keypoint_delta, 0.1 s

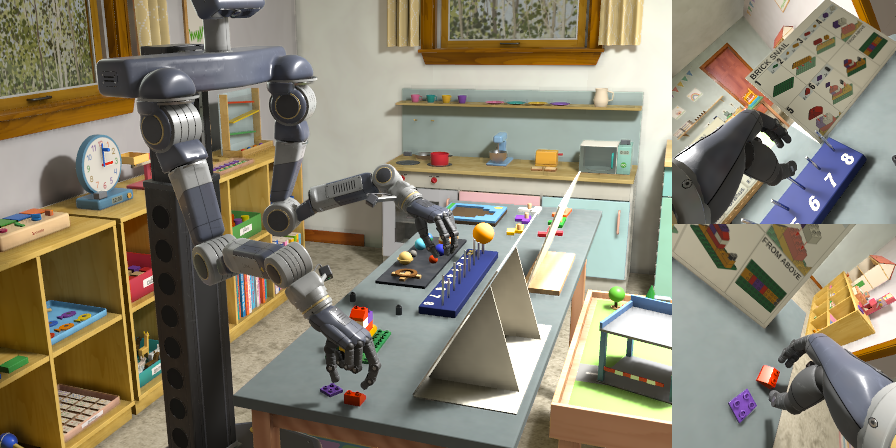R 10 655 1308, -1 100 -8, 91 -2 -40, 45, tips 15 17 124, 24 77 125, 7 77 126, -10 40 66, -21 39 60. L 239 572 1799, 29 92 -27, -61 39 68, 28, tips 15 -26 125, 23 -68 126, 6 -68 125, -10 -40 66, -22 -40 59. Base. Camera 1444, -1 27 96, 100 3 0

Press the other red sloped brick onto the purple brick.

R504508500508500497491501504t500505499i500497499m500497500r500501499l500501499 L500500500498502503503498497t500500500i500500500m500500500r500500500l500500500 B500500500
